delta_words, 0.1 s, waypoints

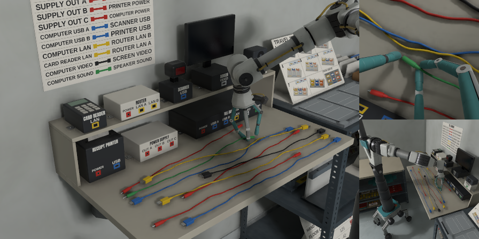R 249 755 1454, 16 98 9, -84 19 -51, 28, tips 0 -43 200, 7 4 199, -8 5 199. Base. Camera 1621, 0 42 91, 100 1 0

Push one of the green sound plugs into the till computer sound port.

R left 1 up 5 near 1 tipaway 11 tipright 17 close 1t500500500i500500500m500500500 B500500500
